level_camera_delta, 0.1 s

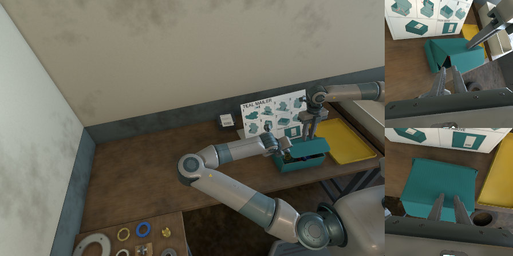R 521 913 771, 3 99 -15, 98 0 19, 28. L 368 889 671, 53 76 38, 82 -57 -2, 19. Base. Camera 1101, -8 71 70, 99 11 0

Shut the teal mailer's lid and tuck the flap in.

R502509493500500500499 L547482489498495518497
